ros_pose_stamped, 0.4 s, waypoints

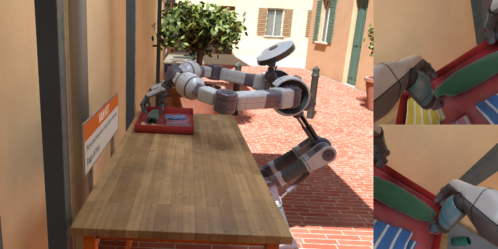R 907 -124 931, 3 -1 -100, 100 -2 3, 68, tips 21 13 154, 29 102 155, 5 102 155. L 910 114 934, 3 1 -100, -100 0 -3, 69, tips 21 -13 153, 30 -103 155, 6 -103 154. Base. Camera 724 2383 1459, -1 -97 -26, -100 0 4
right_pose: {position: {x: 0.9072, y: -0.1244, z: 0.9312}, orientation: {x: 0.713, y: 0.701, z: 0.008, w: 0.012}}
right_gripper: {position: 0.0684}
right_thumb: {thumb_x: 0.0210, thumb_y: 0.0134, thumb_z: 0.1537}
right_index: {index_x: 0.0294, index_y: 0.1022, index_z: 0.1550}
right_middle: {middle_x: 0.0053, middle_y: 0.1023, middle_z: 0.1549}
left_pose: {position: {x: 0.9099, y: 0.1140, z: 0.9338}, orientation: {x: -0.706, y: 0.708, z: -0.007, w: 0.016}}
left_gripper: {position: 0.0689}
left_thumb: {thumb_x: 0.0212, thumb_y: -0.0135, thumb_z: 0.1531}
left_index: {index_x: 0.0296, index_y: -0.1026, index_z: 0.1546}
left_middle: {middle_x: 0.0057, middle_y: -0.1029, middle_z: 0.1545}
base: {forward: 0.0000, left: 0.0000, turn_left: 0.000}

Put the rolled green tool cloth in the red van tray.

right_pose: {position: {x: 0.9021, y: -0.1242, z: 0.9504}, orientation: {x: 0.710, y: 0.704, z: 0.011, w: 0.013}}
right_gripper: {position: 0.0697}
right_thumb: {thumb_x: 0.0211, thumb_y: 0.0137, thumb_z: 0.1537}
right_index: {index_x: 0.0294, index_y: 0.1028, index_z: 0.1550}
right_middle: {middle_x: 0.0058, middle_y: 0.1029, middle_z: 0.1550}
left_pose: {position: {x: 0.9053, y: 0.1142, z: 0.9531}, orientation: {x: -0.706, y: 0.708, z: -0.010, w: 0.014}}
left_gripper: {position: 0.0700}
left_thumb: {thumb_x: 0.0212, thumb_y: -0.0128, thumb_z: 0.1531}
left_index: {index_x: 0.0295, index_y: -0.1021, index_z: 0.1546}
left_middle: {middle_x: 0.0058, middle_y: -0.1028, middle_z: 0.1545}
base: {forward: 0.0000, left: 0.0001, turn_left: 0.000}
